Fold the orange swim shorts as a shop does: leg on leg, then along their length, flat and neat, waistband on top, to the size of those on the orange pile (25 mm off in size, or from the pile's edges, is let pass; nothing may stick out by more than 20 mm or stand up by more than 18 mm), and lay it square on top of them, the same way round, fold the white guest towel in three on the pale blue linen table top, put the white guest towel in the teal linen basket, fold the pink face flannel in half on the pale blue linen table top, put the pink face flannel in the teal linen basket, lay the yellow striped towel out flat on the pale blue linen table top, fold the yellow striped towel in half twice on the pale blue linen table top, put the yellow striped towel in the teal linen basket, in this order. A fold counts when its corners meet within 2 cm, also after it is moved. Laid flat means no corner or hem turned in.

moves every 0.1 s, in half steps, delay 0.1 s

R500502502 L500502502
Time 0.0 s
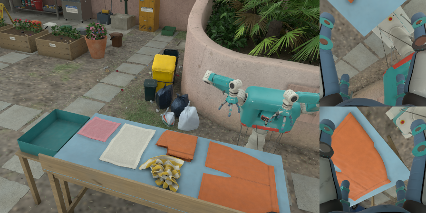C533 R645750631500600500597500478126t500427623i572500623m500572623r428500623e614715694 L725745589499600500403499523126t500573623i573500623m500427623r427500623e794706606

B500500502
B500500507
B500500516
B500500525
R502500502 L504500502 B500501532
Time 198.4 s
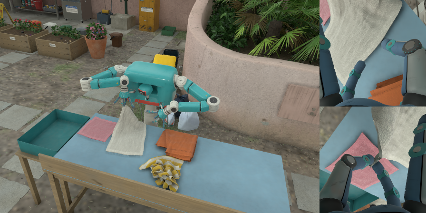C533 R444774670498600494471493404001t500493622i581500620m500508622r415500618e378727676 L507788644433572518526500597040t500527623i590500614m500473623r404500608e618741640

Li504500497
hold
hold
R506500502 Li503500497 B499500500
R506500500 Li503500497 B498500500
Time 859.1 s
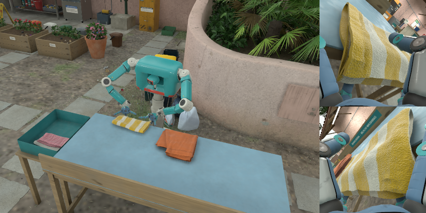C533 R439820701504488401500599488089t500449623i592500612m500551623r403500608e388781778 L491821681435500424494400505065t500540623i596500609m500461623r405500610e573779689

R502496500510500500500 L500498502
R502496500508500502500 L502498502502500502500
R502496498508498502500 L502498502
R500498498506498500500 L500498502500500502500
R500498500504500500500
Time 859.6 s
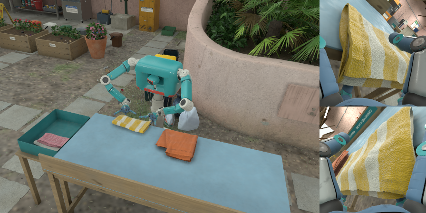C533 R440819701505497400500600497089t500449623i592500612m500551623r403500608e386777778 L491820682435500424495400504065t500540623i596500609m500461623r405500610e574779689

R500500502504500500500 L502500502
hold
hold
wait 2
Rt500504500m500495500 L500502500t500495500m500505500r499500499
R502502500 L500504500502500502500
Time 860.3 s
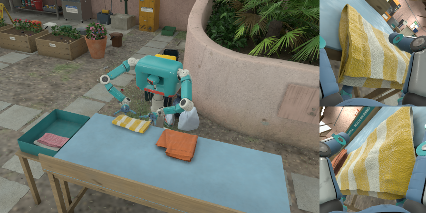C533 R440818701505500400500600500089t500449623i592500612m500551623r403500608e385776778 L491820682435500424496400504065t500539623i596500609m500461623r405500610e574779689

R502504500m500495500 Lt500495500m500505500
Rt500502500m500495500 L500504502t500495500m500505500r498500498
R500504502m500495500 L500504502500500502500t500495500m500505500
R500506502t500502500m500495500 L500504500502500502500t500495500m500506500
Rt500504500m500495500 L500504500t500495500m500506500
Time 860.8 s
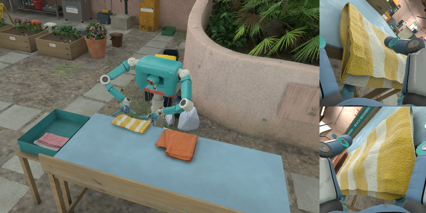C533 R440819701505500400500600500077t500453623i592500612m500544623r403500608e385776778 L491821682435500424497400502049t500531623i596500609m500468623r406500610e574779689

R500506500t500504500m500495500 Lt500495500m500506500
Rt500505500m500495500 L500504502500500502500t500495500m500506500
R500504502t500505500m500495500 L500504500t500495500m500506500e496494496
R502504502t500505500m500495500 L500504500502500502500t500495500m500506500
R500506502t500505500m500495500 L500504500502500502500t500495500m500506500
